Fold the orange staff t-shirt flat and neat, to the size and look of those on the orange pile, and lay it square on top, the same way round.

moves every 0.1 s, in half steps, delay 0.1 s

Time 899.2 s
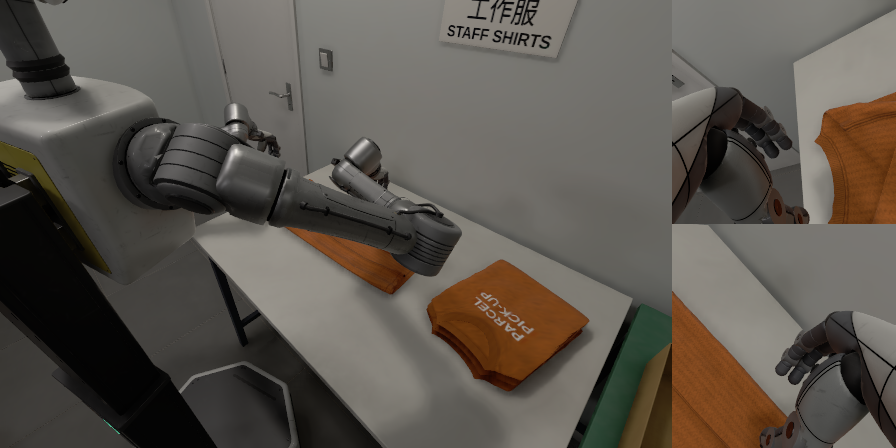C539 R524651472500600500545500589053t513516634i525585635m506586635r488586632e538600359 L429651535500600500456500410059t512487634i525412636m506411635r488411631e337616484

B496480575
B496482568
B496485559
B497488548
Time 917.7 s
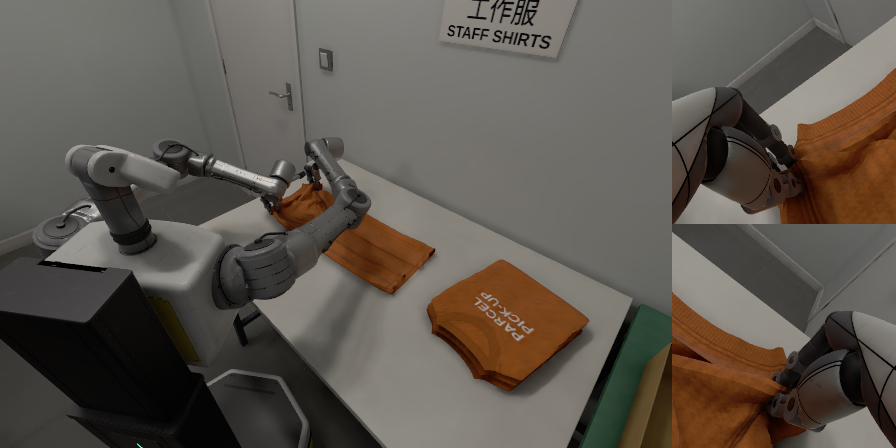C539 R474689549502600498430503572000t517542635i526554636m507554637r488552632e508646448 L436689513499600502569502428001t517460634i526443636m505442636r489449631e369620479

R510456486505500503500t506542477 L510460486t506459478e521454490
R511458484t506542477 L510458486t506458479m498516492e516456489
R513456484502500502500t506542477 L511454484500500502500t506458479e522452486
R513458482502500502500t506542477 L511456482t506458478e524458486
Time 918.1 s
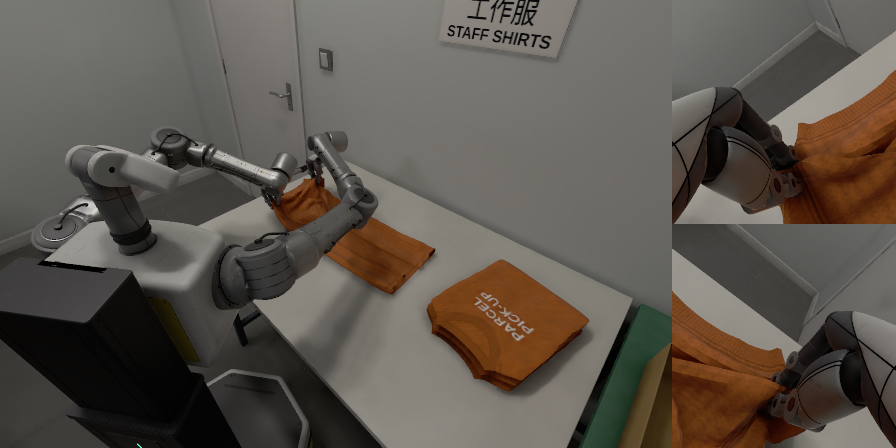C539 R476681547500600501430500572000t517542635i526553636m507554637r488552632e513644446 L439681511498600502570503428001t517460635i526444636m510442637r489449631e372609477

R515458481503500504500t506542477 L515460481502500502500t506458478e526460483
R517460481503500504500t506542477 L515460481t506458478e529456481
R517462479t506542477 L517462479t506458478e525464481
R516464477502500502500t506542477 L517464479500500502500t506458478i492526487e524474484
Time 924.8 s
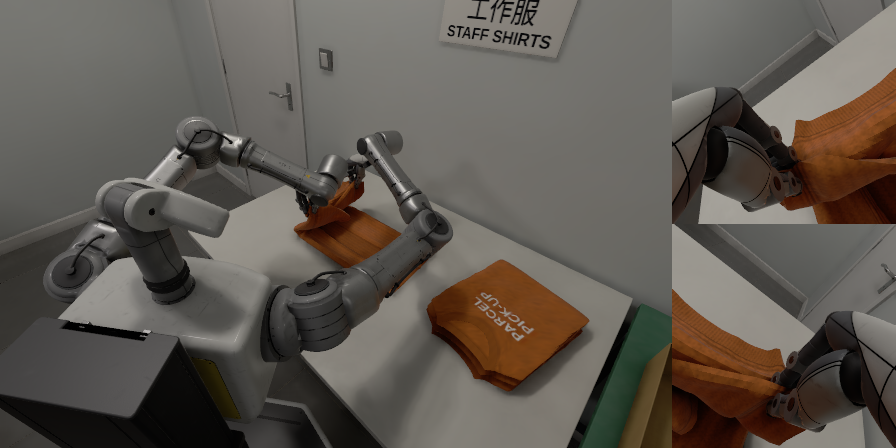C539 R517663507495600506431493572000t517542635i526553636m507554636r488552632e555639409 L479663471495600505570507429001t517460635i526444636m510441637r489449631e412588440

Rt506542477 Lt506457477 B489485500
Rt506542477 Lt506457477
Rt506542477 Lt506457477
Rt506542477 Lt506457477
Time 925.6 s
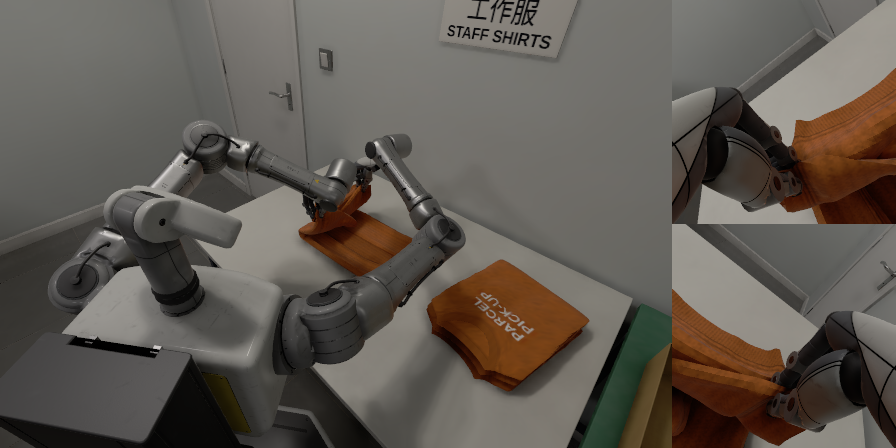C539 R521663503496600505431493572000t517542635i526553636m507554636r488552632e561639402 L483663466495600505570507429001t517460635i526444636m510441637r489449631e419588433

Rt506542477 Lt506457477
Rt506542477 Lt506457477
Rt506542477 Lt506457477
Rt506542477 Lt506457477
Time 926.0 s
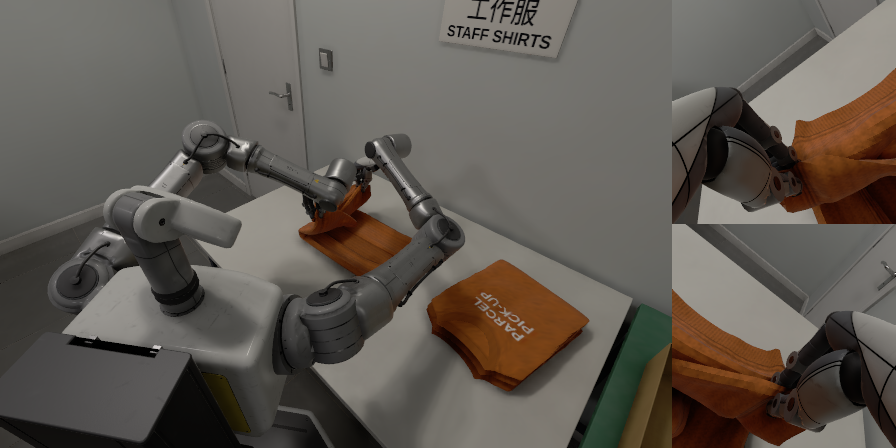C539 R521663503496600505431493572000t517542635i526553636m507554636r488552632e561639402 L483663467495600505570507429001t517460635i526444636m510441637r489449631e418588433

Rt506542477 Lt506457477
Rt506542477 Lt506457477
Rt506542477 Lt506457477
Rt506542477 Lt506457477
Rt506542477 Lt506457477
Rt506542477 Lt506457477
Rt506542477 Lt506457477
Rt506542477 Lt506457477
Rt506542477 Lt506457477
Rt506542477 Lt506457477
Rt506542477 Lt506457477
Rt506542477 Lt506457477
Rt506542477 Lt506457477
Rt506542477 Lt506457477
Rt506542477 Lt506457477
Rt506542477 Lt506457477
Rt506542477 Lt506457477
Rt506542477 Lt506457477
Rt506542477 Lt506457477
Rt506542477 Lt506457477
Rt506542477 Lt506457477
Rt506542477 Lt506457477
Rt506542477 Lt506457477
Rt506542477 Lt506457477
Rt506542477 Lt506457477
Rt506542477 Lt506457477
Rt506542477 Lt506457477
Rt506542477 Lt506457477
Rt506542477 Lt506457477
Rt506542477 Lt506457477
Rt506542477 Lt506457477
Rt506542477 Lt506457477
Rt506542477 Lt506457477
Rt506542477 Lt506457477
Rt506542477 Lt506457477
Rt506542477 Lt506457477
Rt506542477 Lt506457477
Rt506542477 Lt506457477
Rt506542477 Lt506457477
Rt506542477 Lt506457477
Rt506542477 Lt506457477
Rt506542477 Lt506457477
Rt506542477 Lt506457477
Rt506542477 Lt506457477
Rt506542477 Lt506457477
Rt506542477 Lt506457477
Rt506542477 Lt506457477
Rt506542477 Lt506457477 B499499500
Rt506542477 Lt506457477 B495493500
Rt506542477 Lt506457477 B487482500
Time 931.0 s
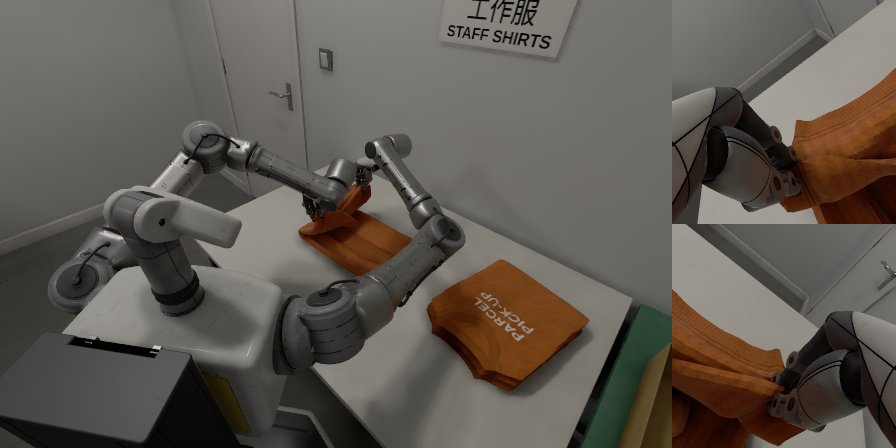C539 R521663503496600505431493572000t517542635i526553636m507554636r488552632e561639402 L483663466495600505570507429001t517460635i526444636m510441637r489449631e419588433

Rt506542477 Lt506457477 B478470500
Rt506542477 Lt506457477 B470460500
Rt506542477 Lt506457477 B466453500
Rt506542477 Lt506457477 B463450500
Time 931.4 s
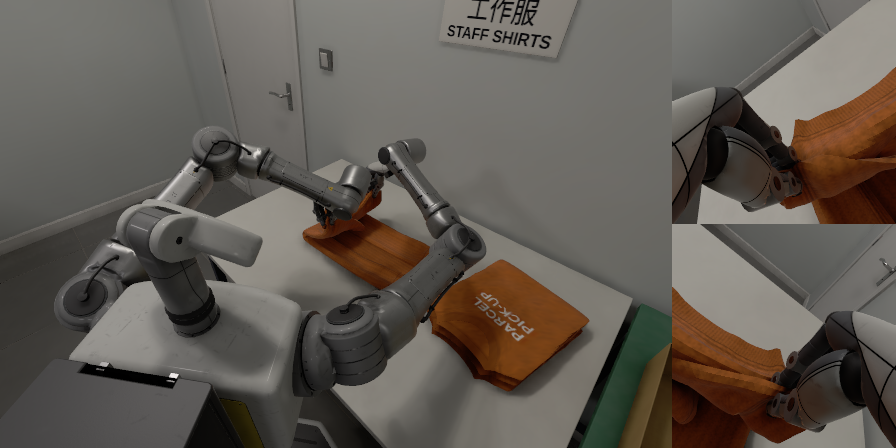C539 R532663491496600505431493572000t517542635i526553636m507554636r488552632e571638392 L494663454495600505570507429001t517460635i526444636m510441637r489449631e428588424

Rt506542477 Lt506457477 B463450500
Rt506542477 Lt506457477 B464452500
Rt506542477 Lt506457477 B469458500
Rt506542477 Lt506457477 B476467500
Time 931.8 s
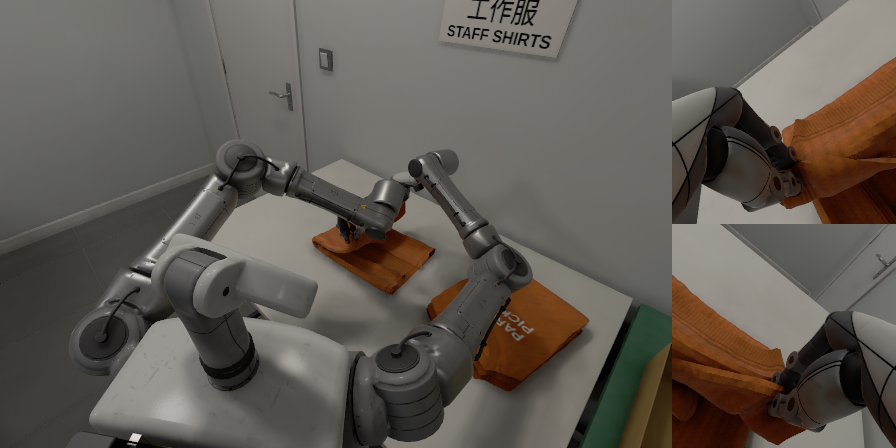C539 R550663473496600505431493572000t517542635i526553636m507554636r488552632e588639374 L512663436495600505570507429001t517460635i526444636m510441637r489449631e446588405

Rt506542477 Lt506457477 B484479500
Rt506542477 Lt506457477
Rt506542477 Lt506457477
Rt506542477 Lt506457477
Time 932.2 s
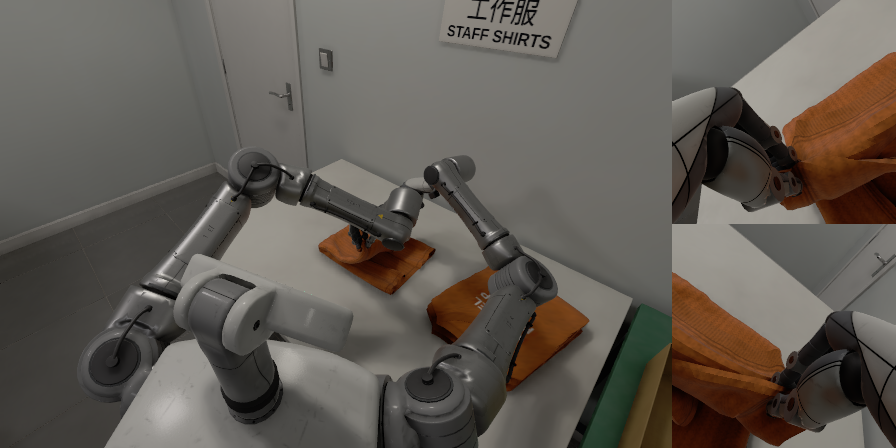C539 R556663466495600505431493572000t517542635i526553636m507554636r488552632e596639366 L519663430495600505570507429001t517460635i526444636m510441637r489449631e454589397

Rt506542477 Lt506457477
Rt506542477 Lt506457477
Rt506542477 Lt506457477
Rt506542477 Lt506457477
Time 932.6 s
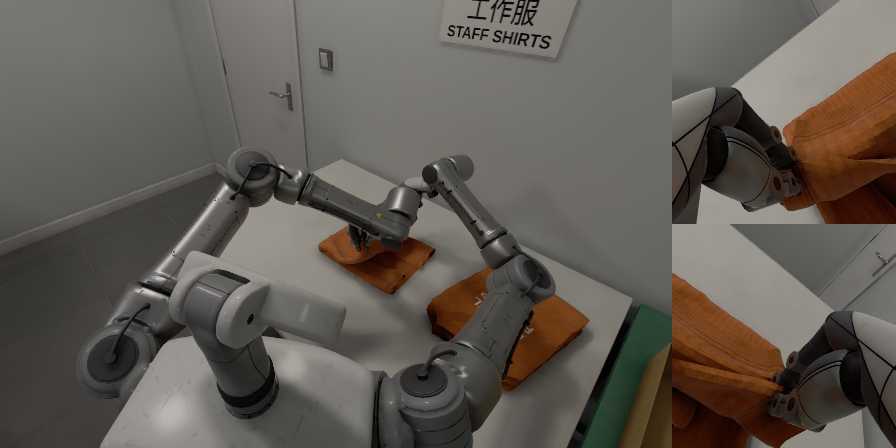C539 R556663467496600505431493572000t517542635i526553636m507554636r488552632e596639366 L518663430495600505570507429001t517460635i526444636m510441637r489449631e454588397

Rt506542477 Lt506457477
Rt506542477 Lt506457477
Rt506542477 Lt506457477
Rt506542477 Lt506457477
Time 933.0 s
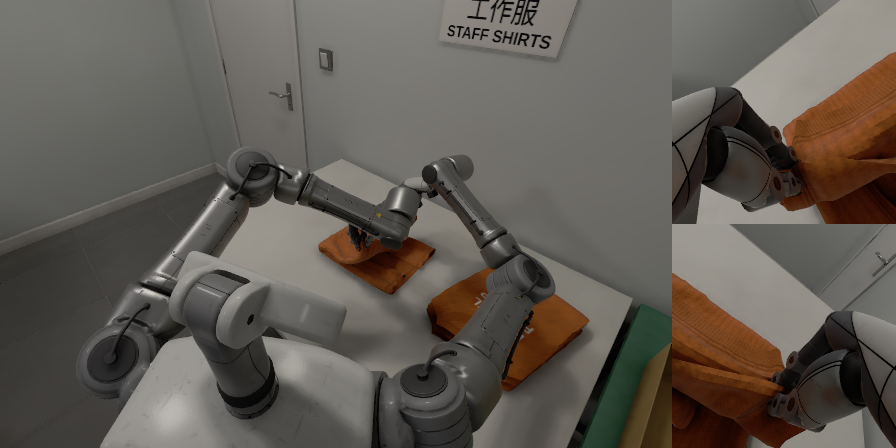C539 R556663467496600505431493572000t517542635i526553636m507554636r488552632e596639366 L518663430495600505570507429001t517460635i526444636m510441637r489449631e454588397

Rt506542477 Lt506457477
Rt506542477 Lt506457477
Rt506542477 Lt506457477e501512504
Rt506542477 Lt506457477e495536517
Rt506542477 Lt506457477e488558526
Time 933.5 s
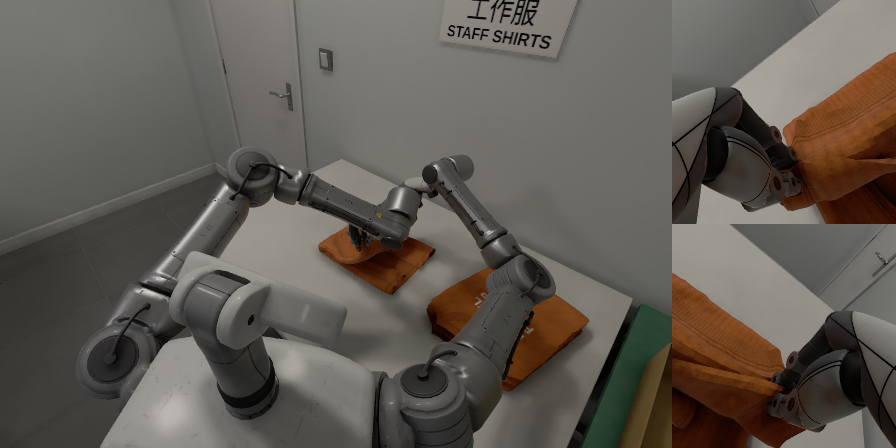C539 R556663467496600505431493572000t517542635i526553636m507554636r488552632e596639366 L518663430495600505570507429001t517460635i526444636m510441637r489449631e454589397

Rt506542477 Lt506457477e487570529
R499500496t506542477 L497502496t506457477e494564521
R503504491502500502500t506542477 L503506493502500502500t506457477e509538507
R508508488t506542477 L510510488t506457477e519512495
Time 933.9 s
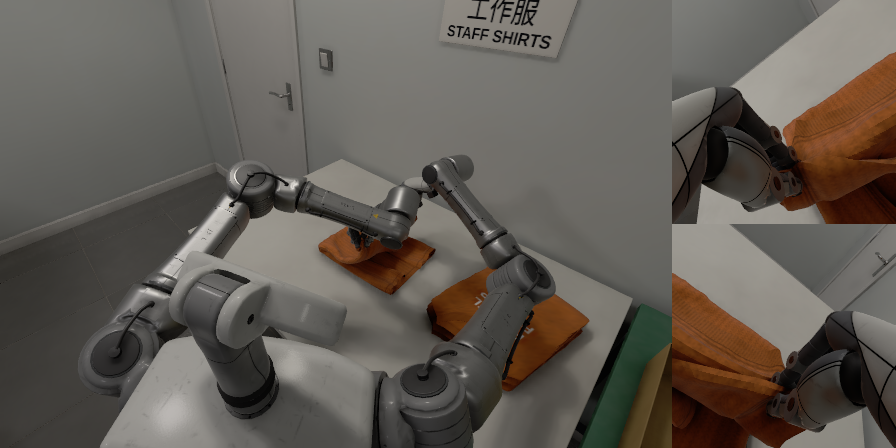C539 R556663467496600505431493572000t517542635i526553636m507554636r488552632e596639366 L518663430495600505570507429001t517460635i526444636m510441637r489449631e451600402

R514512485503500504500t506542477 L513512484505500503500t506457477
R515514483505500505500t506542477 L513514482505500503500t506457477
R515518481505500505500t506542477 L513518484505500505500t506457477
R515520483505500505500t506542477 L515520483505500505500t506457477
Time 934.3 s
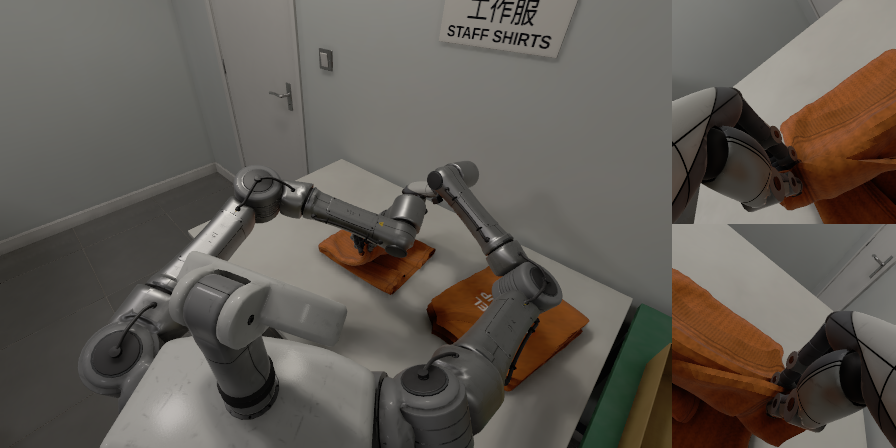C539 R559666464493599508431490572000t517542635i526553636m507554636r488552632e600641362 L521666428493599507570510429001t517460635i526444636m510441637r489449631e455602401

R515522483505500505500t506542477 L517524481507500505500t506457477
R517524481505500505500t506542477 L517526481507502505500t506457477
R517526481507500505500t506542477 L517526481507502505500t506457477
R515528483507500507500t506542477 L515526481505500505500t506457477
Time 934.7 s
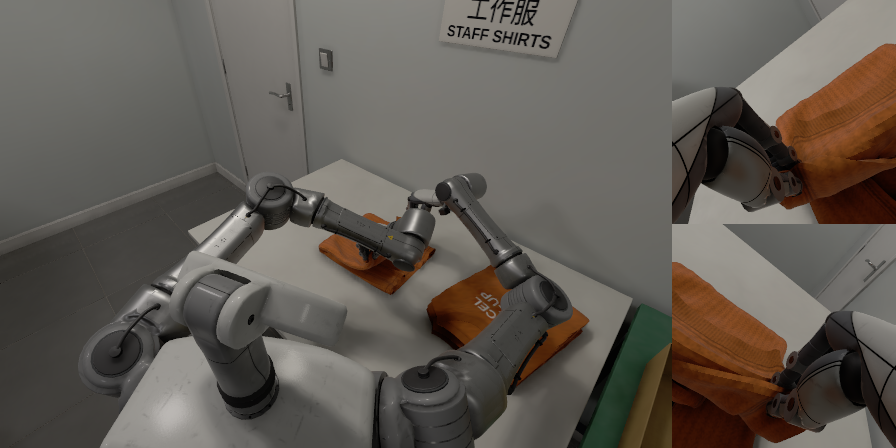C539 R562671461489599511431485571000t517542635i526553636m507554636r488552632e603646356 L524671425489599511569516429001t517460635i526444636m510441637r489449631e461605398

R513528484505500507500t506542477 L513528484505500505500t506457477
R514528485505500507500t506542477 L512528486507500505500t506457477
R512528486507500505500t506542477 L512530486507500505500t506457477
R510528488507500505500t506542477 L512528486507500505500t506457477
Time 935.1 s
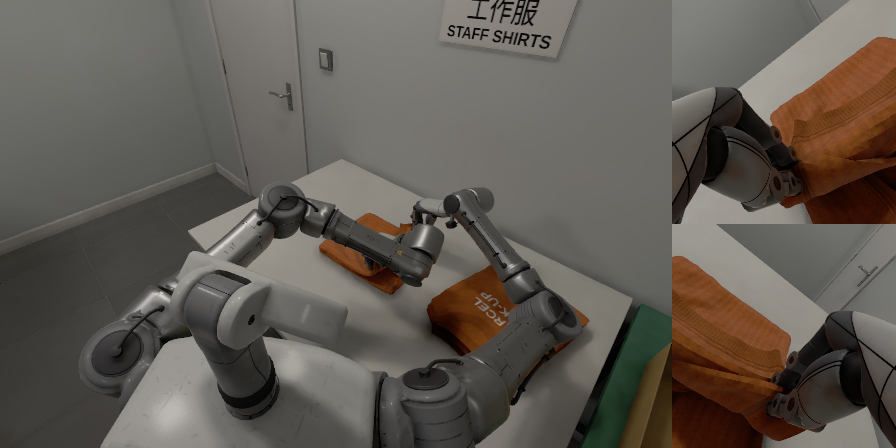C539 R566677458485598515432478570000t517542635i526553636m507554636r488552632e606651350 L528677422485598515568521430001t517460635i526444636m510441637r489449631e467610396

R508526488505500505500t506542477 L510528488507500505500t506457477
R507526491505500505500t506542477 L507526491505502505500t506457477
R505524491505500505500t506542477 L505524493505500505500t506457477
R503520493505500503500t506542477 L505520493505500503500t506458477
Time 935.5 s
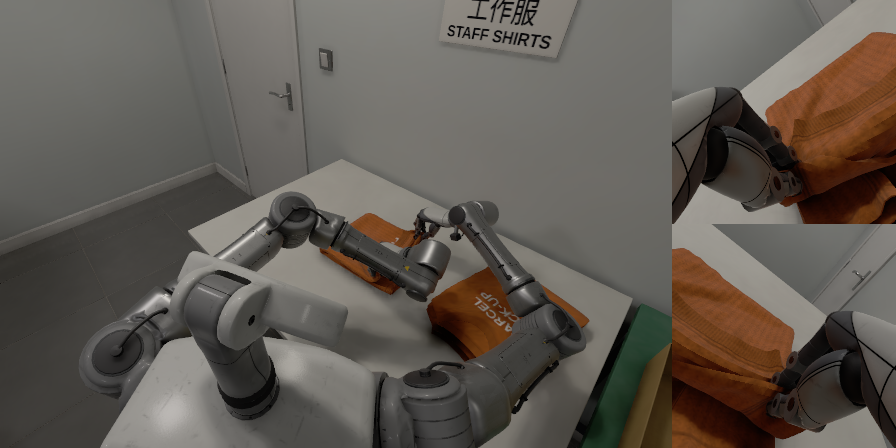C539 R568683457481596520433473569000t517542635i526553635m507554636r488552632e608656346 L530683420481596519567527431001t517460635i526444636m510441637r489449631e472614393

R503518493503500504500t506542477 L503518493505500503500t506458477
R501514496502500502500t506542477 L501514496t506458477
Rt506542477 L499506496502500502500t506458478
R498500498t506542477 Lt506458478
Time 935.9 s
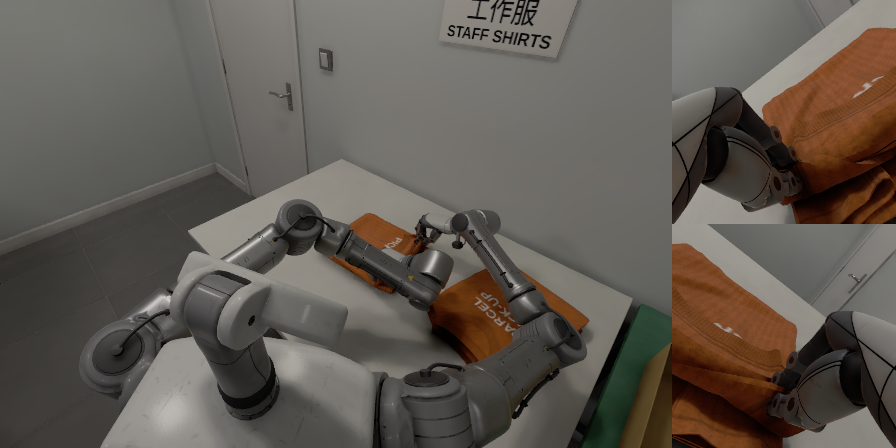C539 R569687456479595522434469569000t517542635i526553635m507554636r488552632e608659343 L531687419479595522566531432001t517460635i526443636m510441637r489449631e475618391

Rt506542477 Lt506458478
Rt506542477 Lt506458478
Rt506542477 Lt506458478
Rt506542477 Lt506458478
Rt506542477 Lt506458478
Rt506542477 Lt506458478
Rt506542477 Lt506458478
Rt506542477 Lt506458478
Rt506542477 Lt506458478
Rt506542477 Lt506458478
Rt506542477 Lt506458478
Rt506542477 Lt506458478
Rt506542477 Lt506458478
Rt506542477 Lt506458478
Rt506542477 Lt506458478
Rt506542477 Lt506458478
Rt506542477 Lt506458478
Rt506542477 Lt506458478
Rt506542477 Lt506458478
Rt506542477 Lt506458478
Rt506542477 Lt506458478
Rt506542477 Lt506458478
Rt506542477 Lt506458478
Rt506542477 Lt506458478
Rt506542477 Lt506458478
Rt506542477 Lt506458478
Rt506542477 Lt506458478
Rt506542477 Lt506458478
Rt506542477 Lt506458478
Rt506542477 Lt506458478
Rt506542477 Lt506458478
Rt506542477 Lt506458478
Rt506542477 Lt506458478
Rt506542477 Lt506458478
Rt506542477 Lt506458478
Rt506542477 Lt506458478
Rt506542477 Lt506458478
Rt506542477 Lt506458478
Rt506542477 Lt506458478
Rt506542477 Lt506458478
Rt506542477 Lt506458478
Rt506542477 Lt506458478
Rt506542477 Lt506458478
Rt506542477 Lt506458478
Rt506542477 Lt506458478
Rt506542477 Lt506458478
Rt506542477 Lt506458478
Rt506542477 Lt506458478
Rt506542477 Lt506458478
Rt506542477 Lt506458478
Rt506542477 Lt506458478
Rt506542477 Lt506458478
Rt506542477 Lt506458478
Rt506542477 Lt506458478
Rt506542477 Lt506458478
Rt506542477 Lt506458478
Rt506542477 Lt506458478
Rt506542477 Lt506458478
Rt506542477 Lt506458478
Rt506542477 Lt506458478
Rt506542477 Lt506458478
Rt506542477 Lt506458478
Rt506542477 Lt506458478
Rt506542477 Lt506458478
Rt506542477 Lt506458478
Rt506542477 Lt506458478
Rt506542477 Lt506458478
Rt506542477 Lt506458478
Rt506542477 Lt506458478
Rt506542477 Lt506458478
Rt506542477 Lt506458478
Rt506542477 Lt506458478
Rt506542477 Lt506458478
Rt506542477 Lt506458478
Rt506542477 Lt506458478
Rt506542477 Lt506458478
Rt506542477 Lt506458478
Rt506542477 Lt506458478
Rt506542477 Lt506458478
Rt506542477 Lt506458478
Rt506542477 Lt506458478
Rt506542477 Lt506458478
Rt506542477 Lt506458478
Rt506542477 Lt506458478
Rt506542477 Lt506458478
Rt506542477 Lt506458478
Rt506542477 Lt506458478
Rt503529487i496489495m499497497r500509502 L496500499498500498500t503471487i496515494m496508495r500490503
R498496498498498498500t497493500i502520503m500525502r500527504 L496498499497500496500t497506500i500483502m497481501r499468505
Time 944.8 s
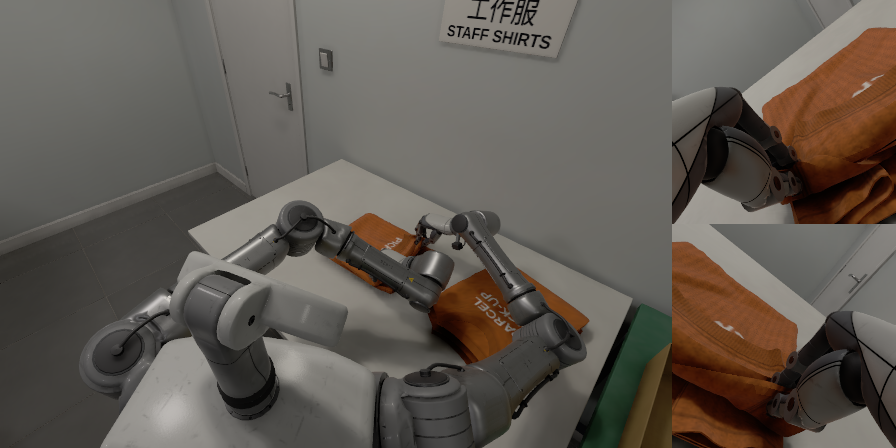C539 R569688456479595522434469568000t517542635i526553635m507554636r488552632e608659343 L531688419478595522566531432001t517460635i526443636m510441637r489449631e476618390

R498496500495498497500t493459500i501546502m500544501r500546501 L496498501495500495500t493539500i499456501m498463500r500450501e498486500
R498496500495500495500t492449499i501546500m500546499r501545498 L498496498495500495500t492548499i501454499m499461499e498480498
R498496498495502495500i498532498m500529498 L498496498495500495500t493542498i498468498m499473498e498488500
R498496498495500493500t497482497i498516497m500515497r500514497 L498496498495500495500t497517497i498485496m499484497r500489497
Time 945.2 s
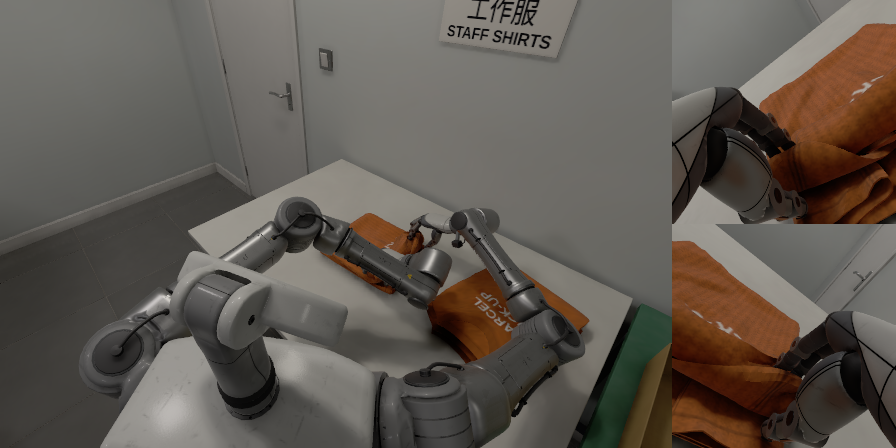C539 R569688456480596519433472569064t512512636i527592639m507593638r488594634e608658345 L531688419481596520567527431064t512489636i527407639m507409638r488403634e475615391

R496494501495500493500t499496499i498507498 L496496501493500493500i498494498
R496496501493500493500m500503499r500502499 L496496501493500493500t500499500
R498496498493500493500 L496496501493500493500i500499500e491494506
R498494498492500491500 L496496499492500491500
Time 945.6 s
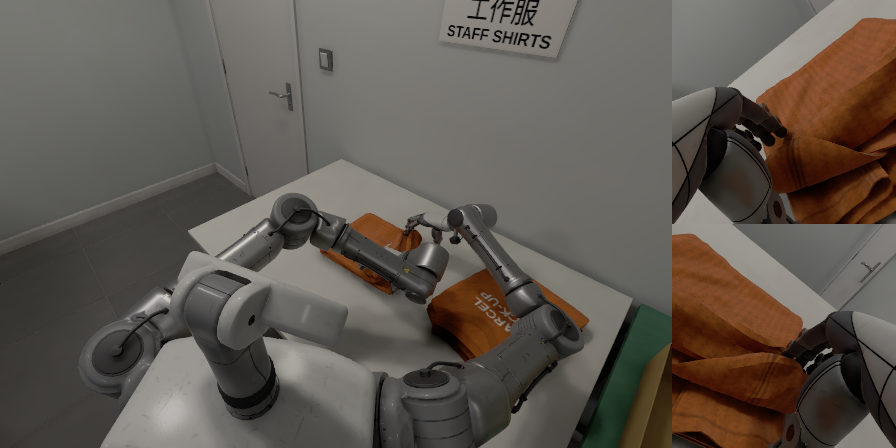C539 R569687456485598515432479570097t509494634i525607635m507607635r488608631e607656347 L531687419485598515568521430096t509506633i525393635m507393635r488393631e472614393

R498494498492500491500 L496496499492500491500e490480504
R496496501492500491500 L496496499490500491500
R496494501492500491500 L496494501490500491500
R496496501490500491500 L496496499490500491500
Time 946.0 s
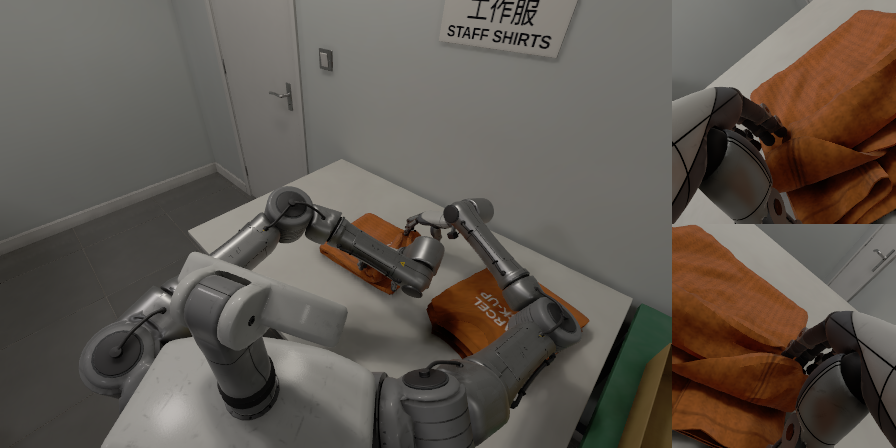C539 R569687456491599510431486571097t509495634i525607635m507607635r489608631e606654350 L531687419491599510569513429096t509505634i525393635m506393635r488392631e470611394

R496494501490500491500 L494496499492500491500
R498496500493500493500 L496496501492500491500e487496508
R498496498495500495500 L496496499
R498496498 L498496498497500496500
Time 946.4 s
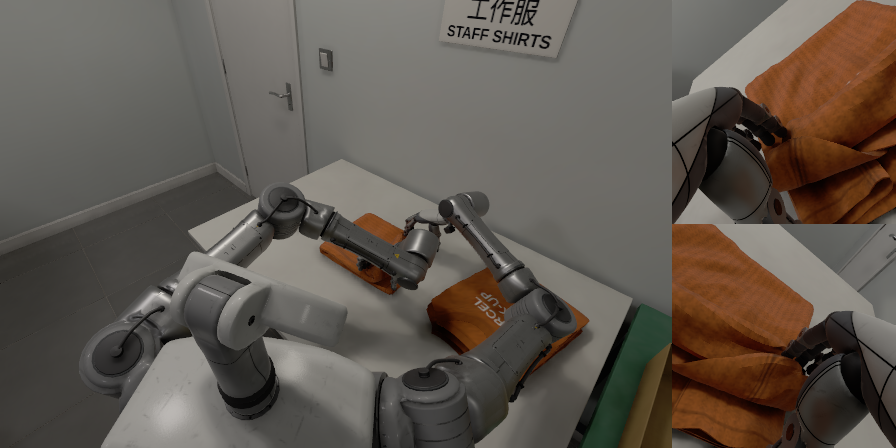C539 R569687456496600504430495571097t509495634i525607635m507607635r489608631e605651353 L531687419497600504570505428096t509505634i525393635m506393635r488392631e466610396

R498496498500500498500 L498496498498500498500
R498496500
R498496500500500498500 L496496499
R498496498
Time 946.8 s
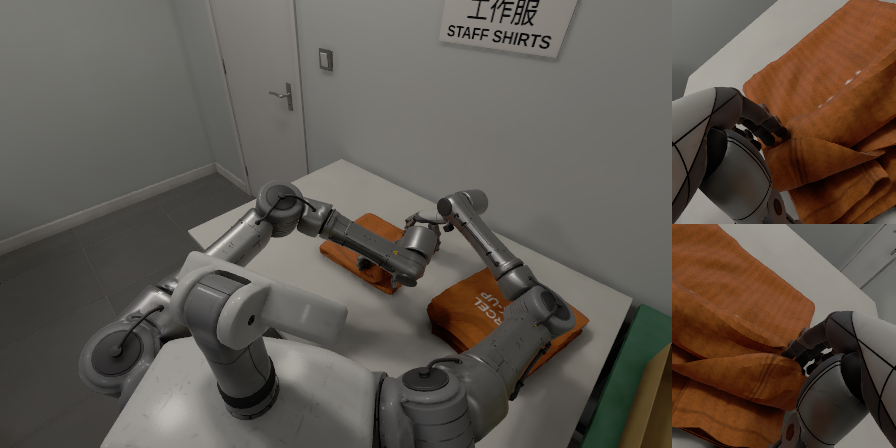C539 R569686456498600503430497571097t509495634i525607635m507607635r489608631e604650354 L531686419498600502570502428096t509505634i525393635m506393635r488392631e465609397

R498494498498500498500 L496496499500500498500
L496496499
R496496501
R496496501 L498496498
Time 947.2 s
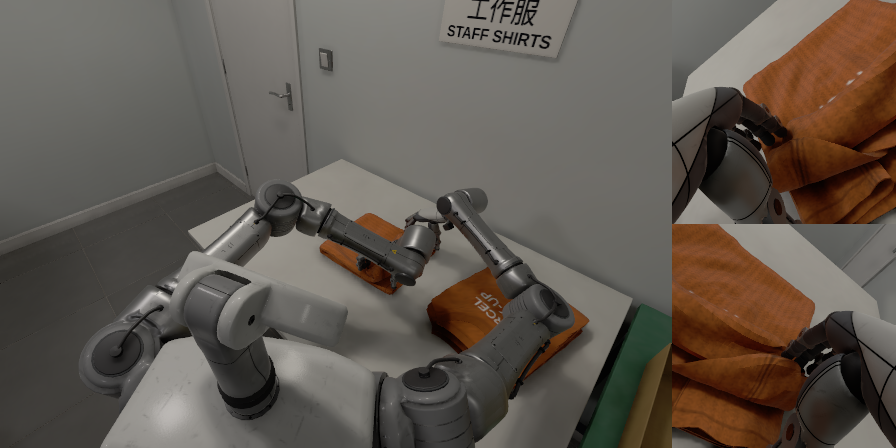C539 R569686456499600501430498571097t509495634i525607635m507607635r489608631e604649355 L531686419499600501570502428096t509505634i525393635m506393635r488392631e464609397

L498496498498500498500
R498496498500500498500
R498496500 L496496499
hold
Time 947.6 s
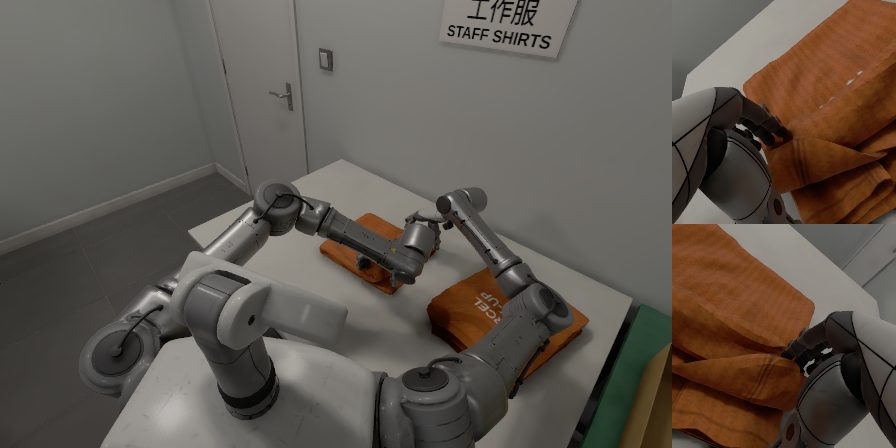C539 R569686457499600501430498571097t509495634i525607635m507607635r489608631e604649355 L531686419500600500570500428096t509505634i525393635m506393635r488392631e464609398

R498496498
R498496498
L498496498
R498496498498500498500
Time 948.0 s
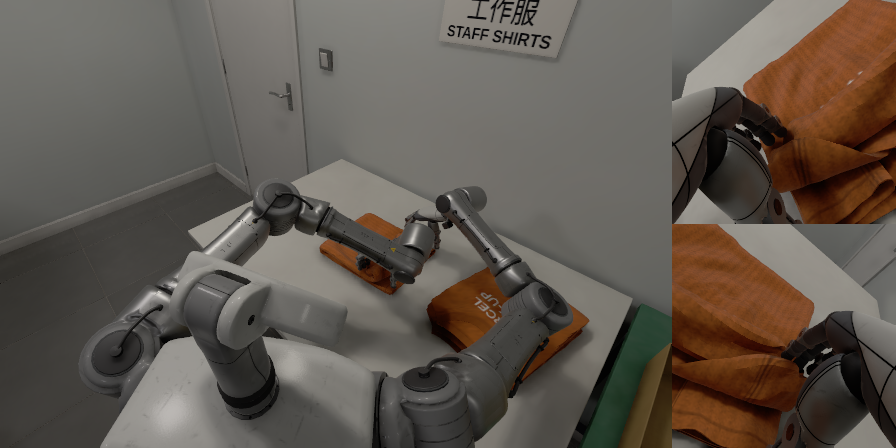C539 R569685457499600501430499571097t509495634i525607635m507607635r489608631e604649355 L530685419500600500570500428096t509505634i525393635m506393635r488392631e463608398

hold
R498496498500500500500
hold
hold
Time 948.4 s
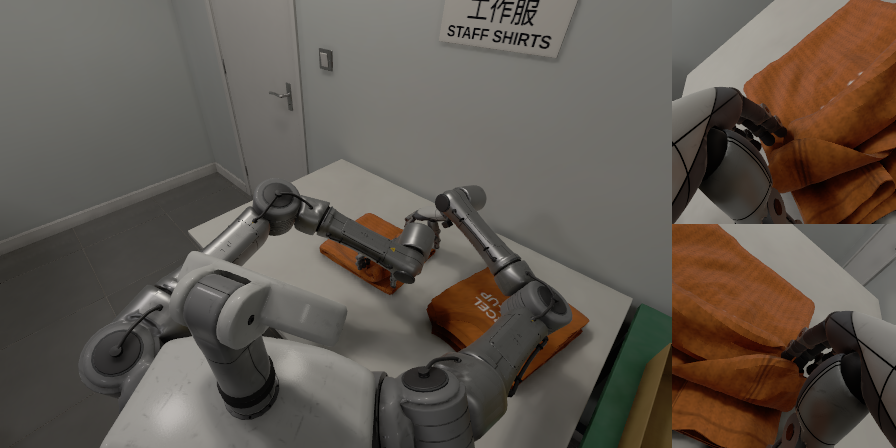C539 R569685457499600500430499571097t509495634i525607635m507607635r489608631e603648356 L530685419500600500570500428096t509505634i525393635m506393635r488392631e463608398

R498498498
L496498499
R496496501500500498500 L494496501498500498500
R492494503497500496500 L492494503497500496500
R489494506497500496500 L489494506497500496500
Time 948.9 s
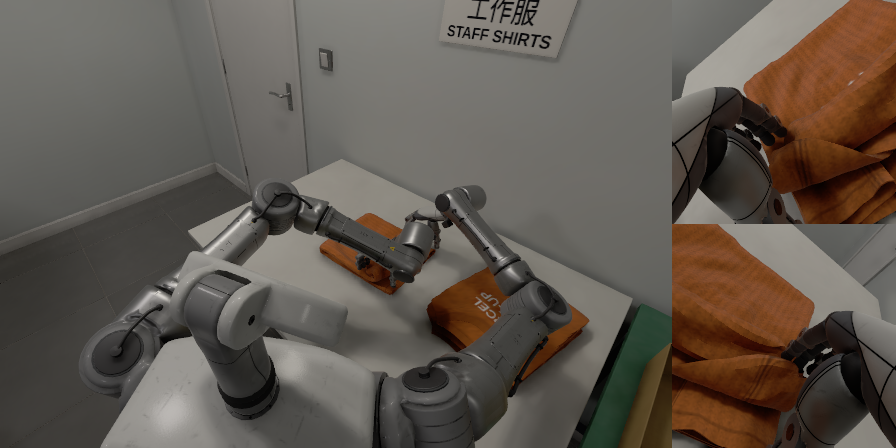C539 R569685457500600500430500571097t509495634i525607635m507607635r489608631e603648356 L530685420500600499570499428096t509505634i525393635m506393635r488392631e463608398

R487494508495500497500 L489494508495500497500
R487492508495500495500 L490494510495500495500
R487492508495500495500 L490494510495500495500
R487494506495500495500 L487494508495500495500
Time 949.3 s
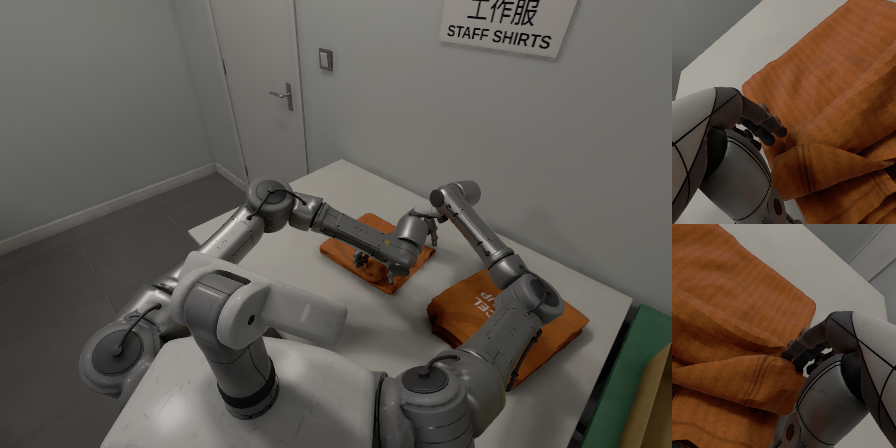C539 R567684459503600497430505571097t509495634i525607635m507607635r489608631e601647359 L528684422504600497570495428096t509505634i525393635m506393635r488392631e460608400

R487496506495500495500 L489494508495500495500
R487496504495500493500 L491496510495500493500
R489496504495500493500 L493498507493500493500
R488500502492500491500 L493500507493500493500
